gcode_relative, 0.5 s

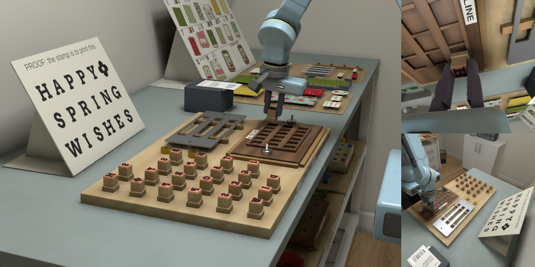R 474 -121 900, 10 -10 -99, 100 0 10, 19. Camera 135 1245 1287, 34 -89 -31, -93 -36 2

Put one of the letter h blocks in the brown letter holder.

G91 G1 X-1.3 Y-1.3 Z-12.3 A0.3 B-0.2 C0.0 S15.4
